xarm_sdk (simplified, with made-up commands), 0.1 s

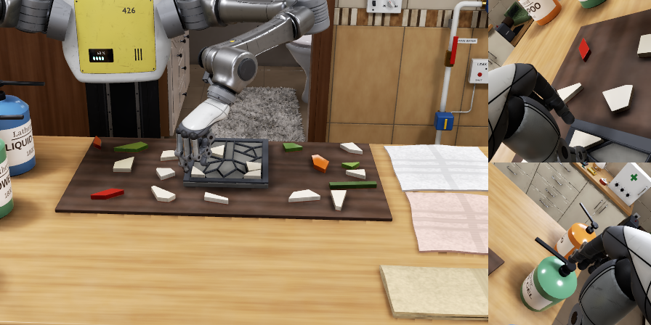R 614 -239 321, 0 0 -100, 100 0 0, 104, tips 9 -10 133, 25 112 135, 7 113 135, -11 113 131. L 694 179 56, 0 0 -100, -60 80 0, 18, tips 15 -26 134, 17 -74 135, 7 -48 76, -11 -44 68. Base. Camera 2103 89 733, -89 13 -43, 13 99 1
right.set_servo_cartesian([614.0, -238.8, 321.3, -179.9, 0.0, 90.0])
right.set_gripper_position(850)
right.move_thumb(8.8, -10.0, 133.1)
right.move_index(24.9, 112.2, 134.9)
right.move_middle(6.5, 112.7, 135.3)
right.move_ring(-11.4, 113.1, 131.3)
left.set_servo_cartesian([693.6, 178.9, 56.4, -179.8, 0.1, -143.0])
left.set_gripper_position(150)
left.move_thumb(14.6, -26.5, 134.1)
left.move_index(16.7, -74.4, 135.3)
left.move_middle(7.0, -47.7, 75.6)
left.move_ring(-10.7, -44.5, 68.0)
base.move(0.0, 0.0, 0.0)

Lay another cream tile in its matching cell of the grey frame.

left.set_servo_cartesian([695.1, 177.5, 57.5, -179.9, 0.1, -143.0])
left.set_gripper_position(167)
left.move_thumb(14.6, -24.5, 134.1)
left.move_index(16.7, -76.4, 135.3)
left.move_middle(7.0, -47.7, 77.6)
left.move_ring(-10.7, -43.9, 71.2)
base.move(0.1, 0.1, 0.0)
